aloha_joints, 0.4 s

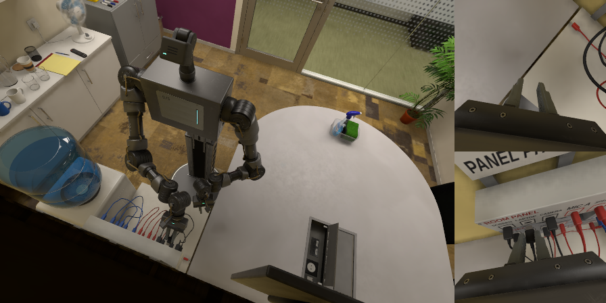R joints 44 -13 -65 73 0 -88 65, 588 135 1058, 62 0 -79, 0 -100 0, 19. L joints 2 25 -45 116 9 -97 65, 374 219 901, 25 19 -95, 45 -89 -6, 29. Torso joints 941. Base. Camera 702 331 2128, -52 -8 -85, -33 94 11
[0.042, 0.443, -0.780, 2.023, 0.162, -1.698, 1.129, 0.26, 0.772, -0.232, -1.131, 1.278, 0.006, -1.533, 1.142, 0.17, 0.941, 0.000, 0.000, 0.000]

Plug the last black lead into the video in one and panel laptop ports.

[0.041, 0.442, -0.777, 2.024, 0.163, -1.700, 1.124, 0.26, 0.786, -0.245, -1.105, 1.225, -0.001, -1.498, 1.125, 0.00, 0.941, 0.000, 0.000, 0.000]
